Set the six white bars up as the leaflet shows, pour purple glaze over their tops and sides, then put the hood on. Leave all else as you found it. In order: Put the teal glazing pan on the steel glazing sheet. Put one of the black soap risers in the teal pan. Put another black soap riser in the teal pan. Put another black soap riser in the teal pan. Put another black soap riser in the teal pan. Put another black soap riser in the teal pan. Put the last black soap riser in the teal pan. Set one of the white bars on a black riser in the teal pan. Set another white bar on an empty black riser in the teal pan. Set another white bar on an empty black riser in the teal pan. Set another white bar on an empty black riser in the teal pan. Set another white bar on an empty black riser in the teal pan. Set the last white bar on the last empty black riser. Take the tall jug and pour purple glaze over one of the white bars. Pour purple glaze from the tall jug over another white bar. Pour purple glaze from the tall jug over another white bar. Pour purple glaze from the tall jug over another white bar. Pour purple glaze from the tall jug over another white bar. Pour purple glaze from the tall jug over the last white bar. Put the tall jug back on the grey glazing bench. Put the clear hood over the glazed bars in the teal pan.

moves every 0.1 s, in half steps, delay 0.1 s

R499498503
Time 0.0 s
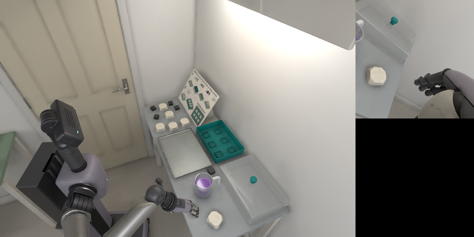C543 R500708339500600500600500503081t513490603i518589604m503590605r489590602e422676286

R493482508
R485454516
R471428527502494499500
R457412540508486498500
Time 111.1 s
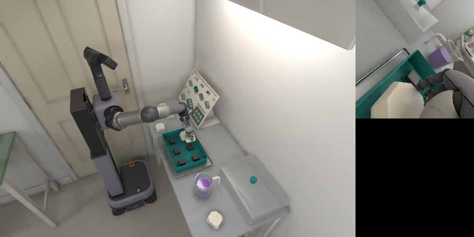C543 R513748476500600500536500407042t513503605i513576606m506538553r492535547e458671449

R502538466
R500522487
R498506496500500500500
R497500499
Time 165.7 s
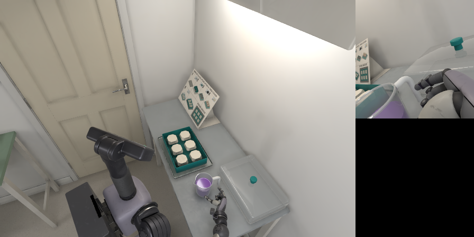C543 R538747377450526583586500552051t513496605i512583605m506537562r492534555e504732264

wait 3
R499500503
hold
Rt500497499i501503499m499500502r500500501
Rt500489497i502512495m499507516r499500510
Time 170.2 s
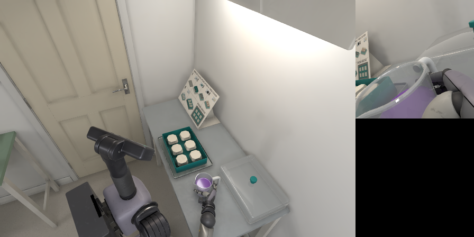C543 R529754393454526585588500547081t513479598i517591603m503589605r490586602e503747274

Rm500495500r500495500
Rm500496500
Rm500496500r500495500
Rm500496500r500495500
Rt500498498m500496500r499500500
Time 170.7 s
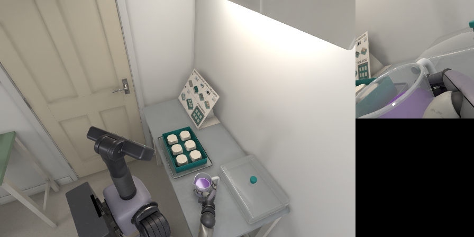C543 R529754393455526585588500547081t513477597i517589604m503582606r490581602e503747274

Rt500498498i501500500m500501500r499500500
Rt500514506i500490503m500496500r500498500
Rt501530510i500481504m500491500r500495501
Rt502541510i499475503m500486499r501493501
R499488503m500486499r501492501
R499468503m500485499
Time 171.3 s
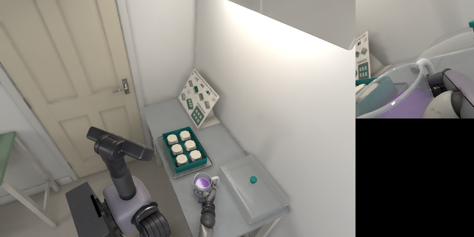C543 R529754393454526585588500547081t512480598i518585606m503582606r489581602e503747274

R499446503t502533504i499479502m500485499r500491500e494512507
R499430503t501533504e474542525
R496430502t499532504i500479502m501485499e437588563
R497446499t498532504r501494500e421602582
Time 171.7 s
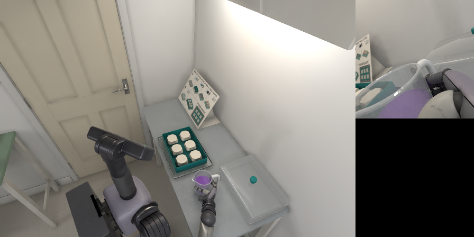C543 R529748393454526585588500547081t515486602i516583606m502581605r489579602e502749276

R496468497t497532504e436576566
Re464538537
Rt496531504
hold
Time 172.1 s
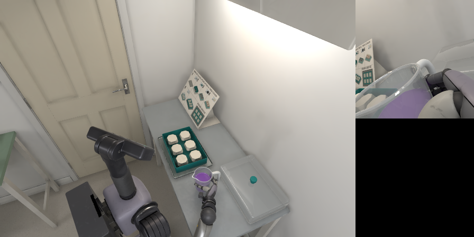C543 R529741393455526585588500547081t514486602i517583606m503581606r489580602e492762286

hold
hold
Rt498530504r501492501
R501492497
R512476488500506500500e520480477
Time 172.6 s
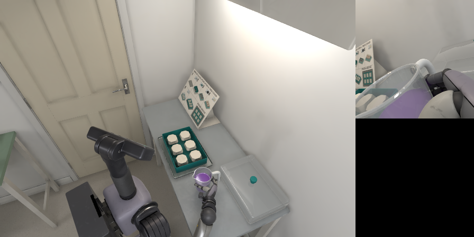C543 R529741393454526585588500547081t512486602i517583606m503581606r489580602e491762287

R524456475500510500500t499529504m501484499r501489501e537462460
R537436462500516500500e550440443
R545422454500520500500e555420434
R550412452502522499500t498528504r501490500e555406430
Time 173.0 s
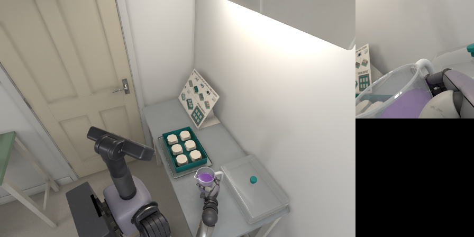C543 R532736389459526587590500543081t512486602i517583606m503581606r489580602e496757282

R550408456502522499500e554400437
R549404472501522497500e562394453
R543410493500520500500e570370460
R529432515500514500500t498527504e569348467
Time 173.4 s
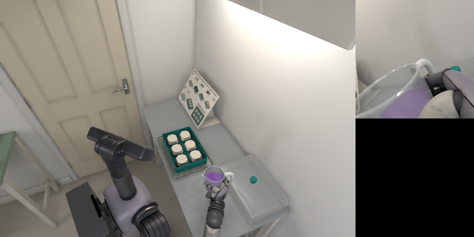C543 R541722382470526592595500531081t512486602i517583606m503581606r489580602e505741271

R516456528500510500500e561326475
R507476534e550312489
R501482535e540306510
R496486537t498526504r501491501e533336527
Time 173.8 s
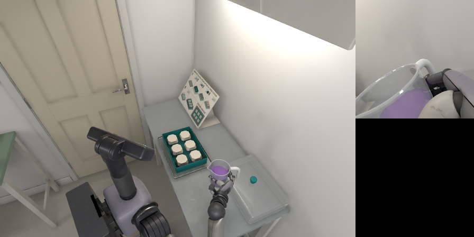C543 R546713385477526594597500524081t512486602i517583606m503581606r489580602e516715267

R492488548500500500500e535370545
R490490573500502500500e550396578
R488494596500504500500t498525504r501489501e561408606
R484504612502506499500e566426626
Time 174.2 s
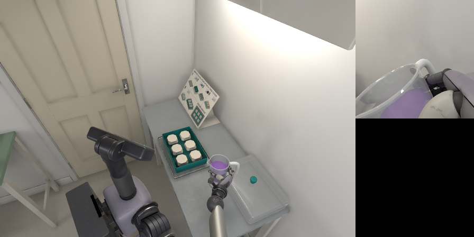C543 R546711392478527594597499523081t512486602i517583606m503581606r489580602e522690273

R482514617504508494500e563448638
R482524615506510484500e558468645
R483532610506514475500e550486651
R484540605506514471500
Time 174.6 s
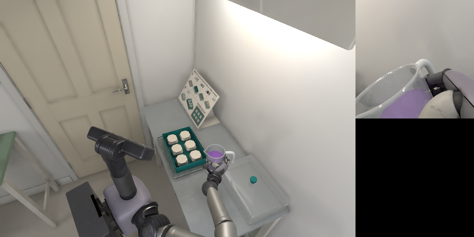C543 R544714410482527595598496520081t512485602i517582606m503581606r489580603e533679295

R484548603505516469500
R484552601505516469500
R485554598503516470500
R485552594503516470500
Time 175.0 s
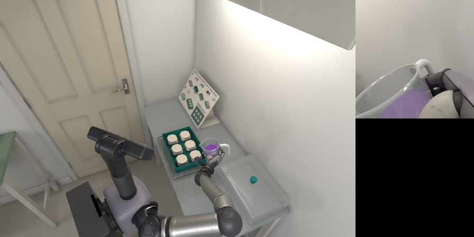C543 R542722428494527596597479512081t512485601i517582606m503580606r489579603e538681321

R487544579503516470500t499525504r501491500
R491528551501512469500
R498510523498506468500
R501500506495502467500
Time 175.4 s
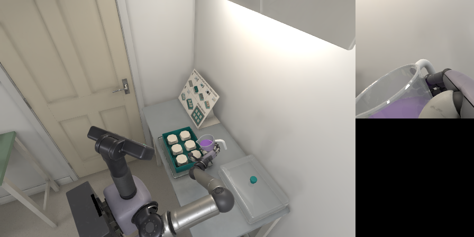C543 R540730442505525597593464504081t512485602i517582606m503580606r489579603e537688342

R502496499493502468500
R501496497493502468500
R499496498494502469500
Rm501485500r501490501
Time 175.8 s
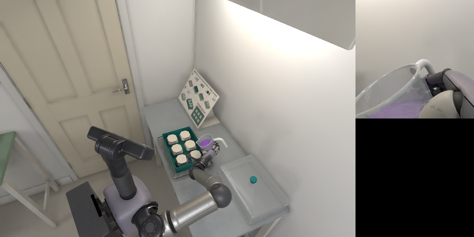C543 R540731443510526596586449504081t513485602i517582606m503580606r489579603e535688345

hold
hold
R499496498499500498500
hold
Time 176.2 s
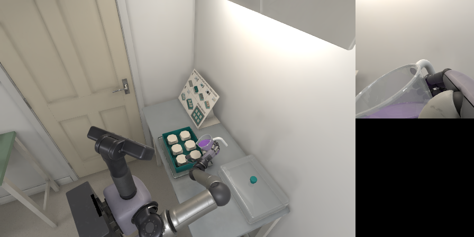C543 R540731443514527595580440505081t513485602i517582606m503580606r489579603e535687346

R497496499m501485499r502492500
Rt501544502i500472499m501481497r500496500
hold
hold
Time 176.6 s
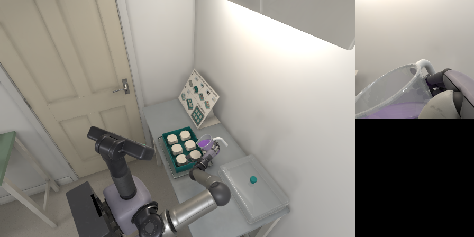C543 R541731443514527595580440505081t513485602i517581606m503580606r490579603e535687346

hold
R497496499
hold
Rt498542501i500471499m501479497r501494500
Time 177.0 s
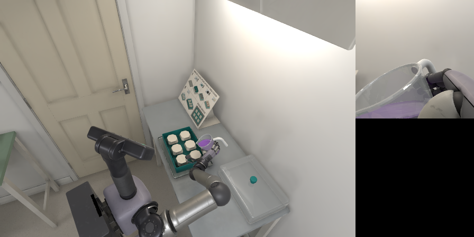C543 R541731443514527595580440505081t515487602i517582605m503581606r489580603e535687346

hold
hold
hold
hold
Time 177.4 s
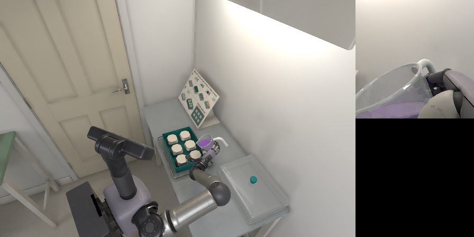C543 R541731443514527595580440505081t515487602i517582605m503581606r489580602e535687346

Rt496541501r501493500
hold
hold
hold
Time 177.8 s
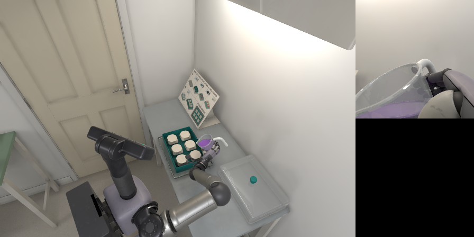C543 R541731443514527595580440505081t515487602i517582605m503581606r489580602e535687346

hold
hold
hold
hold
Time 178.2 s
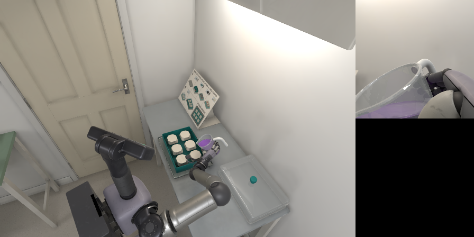C543 R541731443514527595580440505081t514487602i517582605m503581606r489580602e535687346

hold
hold
Rt496541501i500470499r501492501
hold
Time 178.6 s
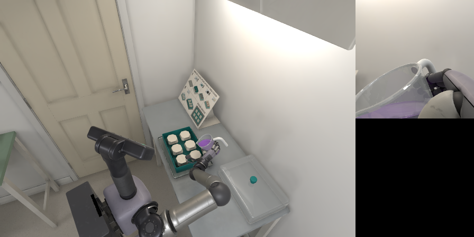C543 R541731443514527595580440505081t514487602i517582605m503581606r489580602e535687346

hold
hold
hold
Rt496540501r501493500
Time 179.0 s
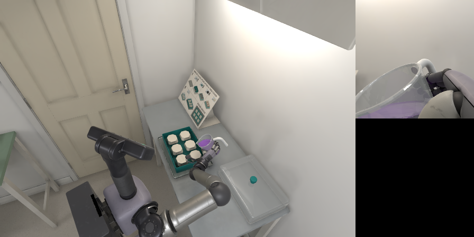C543 R541731443514527595580440505081t513487602i517582605m503581606r489580602e535687346

hold
hold
hold
Ri500469499r501491501
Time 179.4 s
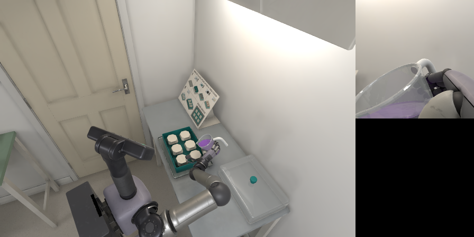C543 R541731443514527595580440505081t513487602i517582605m503582606r489581602e535687346

hold
hold
hold
hold
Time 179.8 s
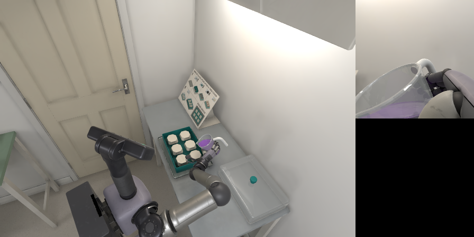C543 R541731443514527595580440505081t513487602i517582605m503582606r489581602e535687346

hold
hold
hold
Rt497539501r501492501
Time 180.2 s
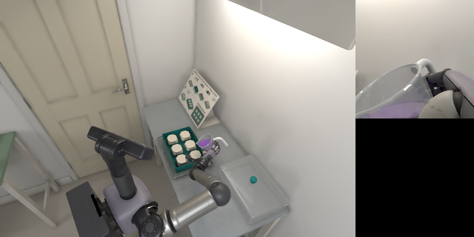C543 R541731443514527595580440505081t513487602i517582605m503582606r489581602e535687346

hold
hold
hold
hold
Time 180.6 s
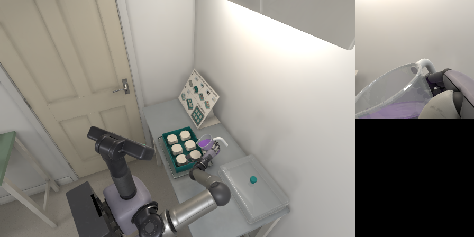C543 R541731443514527595580440505081t513487602i517582605m503582606r490581602e535687346

hold
hold
Rt498538501r501493500
hold
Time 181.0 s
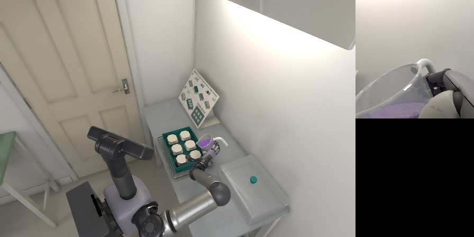C543 R541731443514527595580440505081t513487602i517582605m503582606r490581602e535687346

hold
hold
Rr501492501
hold
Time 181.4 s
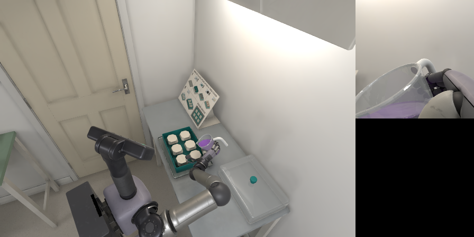C543 R541731443514527595580440505081t513487602i517583605m503582606r490581602e535687346

hold
hold
hold
hold
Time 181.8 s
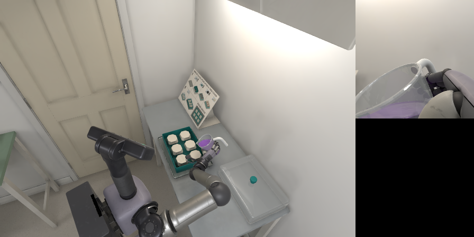C543 R541731443514527595580440505081t513487602i517583605m503582606r490581602e535687346

hold
hold
Rt499537502i500468499
hold
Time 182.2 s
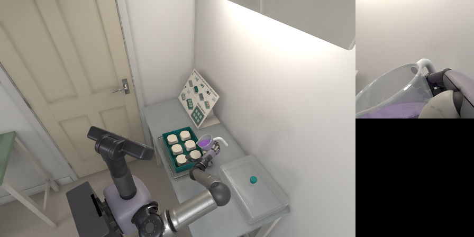C543 R541731443514527595580440505081t513487602i517583605m503582606r490581602e535687346

hold
hold
hold
hold
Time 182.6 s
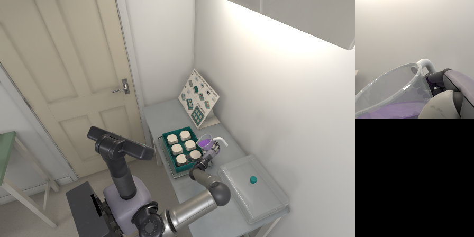C543 R541731443514527595580440505081t514487602i517582605m503581606r490580602e535687346

hold
hold
hold
hold
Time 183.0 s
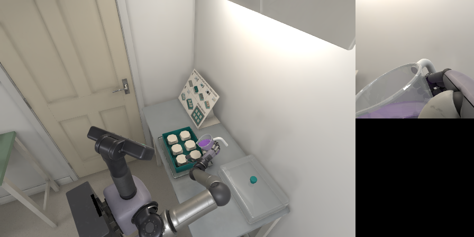C543 R541731443514527595580440505081t514487602i517582605m503581606r490580602e535687346

Rt497536502
hold
hold
hold
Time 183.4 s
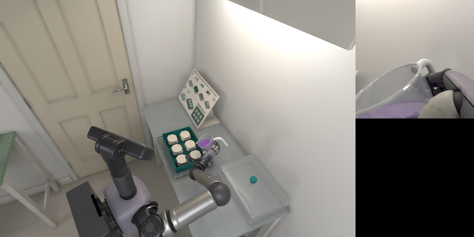C543 R541731443514527595580440505081t514487602i517582605m503581606r490580602e535687346

hold
hold
hold
hold
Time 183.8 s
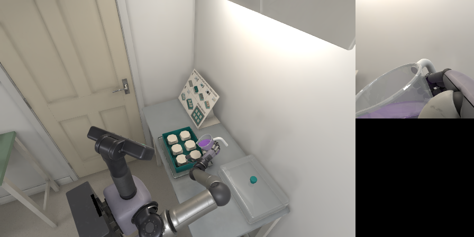C543 R541731443514527595580440505081t514487602i517582605m503581606r490580602e535687346

R493492499497500493500
R490488498492500488500
R490486498492500484500
R491488500493500481500
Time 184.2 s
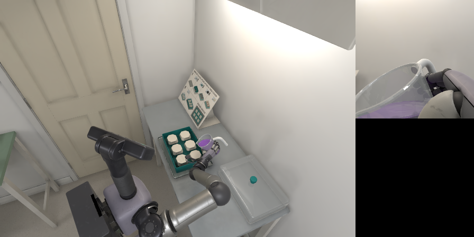C543 R540730443515528595578438506081t514487602i517582605m503581606r490580602e534686347

R493490499496500482500t501548499i500468497m501476496r500494500
R494492501497500484500
R496492500498500487500
hold
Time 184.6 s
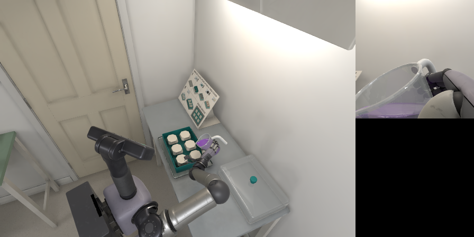C543 R539729443517530594572431509081t515487602i517582605m503581606r489580602e534684347

hold
Rt499548500i500467498m501475497r500493500
hold
hold
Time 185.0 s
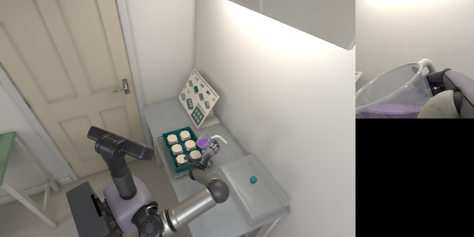C543 R539729443518530594570429509081t517488603i517583604m503582606r489580602e533684348

hold
hold
R496498497
hold
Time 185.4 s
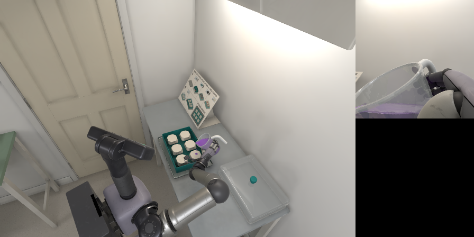C543 R539729443518530594570429509081t517487602i517583605m503581606r489580602e533684348

hold
R496496497
hold
hold
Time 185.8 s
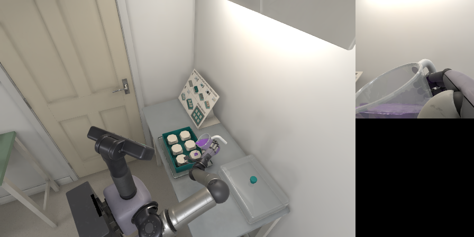C543 R539729443518530594570429509081t517487602i517583605m503581606r489580602e533684348

hold
hold
hold
R497496499498500496500
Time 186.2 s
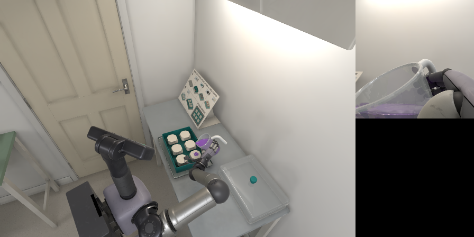C543 R539729443518530594570429509081t517487602i517583605m503581606r489580602e533684348

R497496499499500494500
R497496499499500494500
hold
Rt497549500r501493501
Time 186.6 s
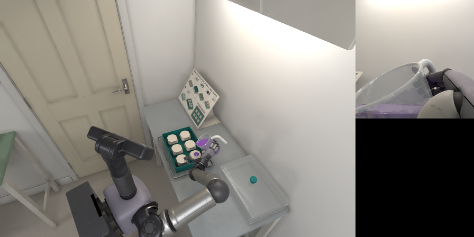C543 R539729442519530594569428509081t517487602i517583605m503581606r489580602e533684348

R495494498499500498500
hold
hold
R497496499
